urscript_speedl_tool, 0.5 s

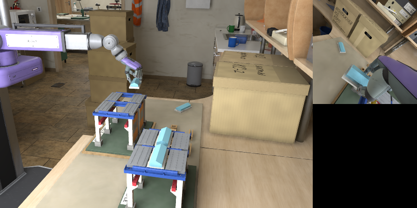R -100 428 1335, 2 100 0, 100 -2 -8, 13, tips 15 25 122, 15 74 123, 7 32 70, -8 29 64, -17 31 56. Base. Camera 673, 1 38 92, 100 -2 0

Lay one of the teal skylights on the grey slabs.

speedl(in_tool([-0.182, -0.051, 0.000, -0.01, 0.00, 0.14]), a=5)
rq_move(255)
set_thumb([0.000, 0.000, 0.000])
set_index([0.000, 0.000, 0.000])
set_middle([0.000, 0.000, 0.000])
set_ring([0.000, 0.000, 0.000])
set_little([0.000, 0.000, 0.000])
set_base([0.000, 0.000, 0.000])
